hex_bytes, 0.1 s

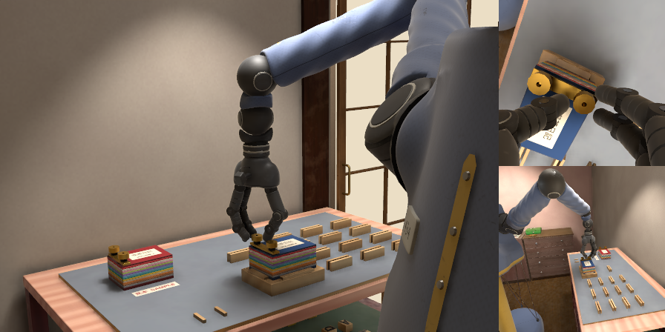R 9 420 1325, 0 100 -1, -84 0 55, 28, tips 0 -26 176, 15 24 178, -15 25 178. Base. Camera 552, 0 20 98, 100 2 0

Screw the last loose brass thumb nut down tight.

8008008008058025C5D17800800800800800800800800800800800800
